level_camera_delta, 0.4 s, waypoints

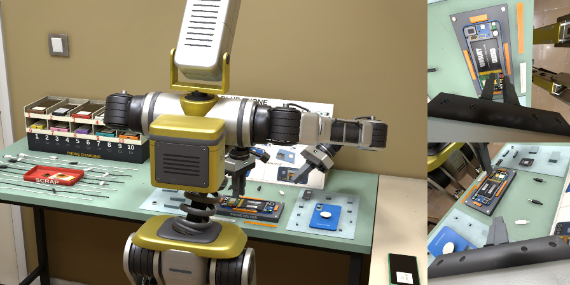R 276 794 1845, -71 64 -28, -37 0 93, 0. L 87 803 1756, 1 100 0, -62 0 -78, 18. Base. Camera 871, 0 34 94, 100 -1 0

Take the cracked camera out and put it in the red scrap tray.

R493500496500501501500 L467500504500458501500 B500500500
